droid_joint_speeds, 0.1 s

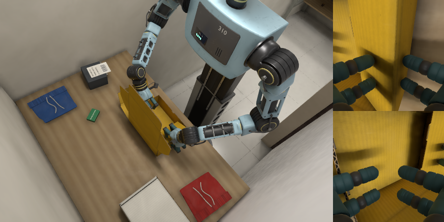R joints -11 33 -33 100 57 -55 -71, 284 -88 80, 1 59 -80, 1 80 59, 22, tips 17 -19 109, 19 19 109, -19 19 109, -19 -19 109. L joints -14 20 -27 101 33 -69 -67, 284 92 61, -1 -39 -92, 1 92 -39, 33, tips 19 24 109, 19 -25 109, -19 -25 109, -19 25 110. Torso joints 922. Base. Camera 693 360 1129, -39 -33 -86, -78 62 12

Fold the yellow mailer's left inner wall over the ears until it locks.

[0.00, 0.00, 0.00, 0.00, 0.00, 0.00, 0.00, 0.79, 0.000, 0.000, 0.000, 0.000, 0.000, 0.000, 0.000, 0.000, 0.000, 0.000, 0.000, 0.000, 0.18, -0.23, -0.33, -0.30, -0.87, -0.17, 0.45, 0.71, 0.000, 0.000, 0.000, 0.000, 0.000, 0.000, 0.000, 0.000, 0.000, 0.000, 0.000, 0.000, 0.000, 0.000, 0.000, 0.00]
